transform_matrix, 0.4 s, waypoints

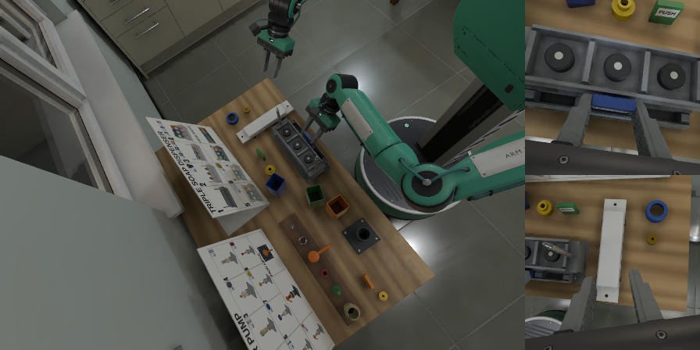R 598 -370 226, 45 19 -87, 38 -92 -1, 35. L 561 -158 88, 55 7 -83, 14 -99 0, 43. Camera 760 226 958, 2 -35 -94, -90 41 -17
right matrix: 0.805 0.382 0.454 0.598 0.329 -0.924 0.194 -0.370 0.493 -0.007 -0.870 0.226; gripper: 0.035
left matrix: 0.821 0.139 0.554 0.561 0.118 -0.990 0.074 -0.158 0.559 0.005 -0.829 0.088; gripper: 0.043

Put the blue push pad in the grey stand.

left matrix: 0.821 0.139 0.554 0.561 0.118 -0.990 0.074 -0.158 0.559 0.005 -0.829 0.071; gripper: 0.033
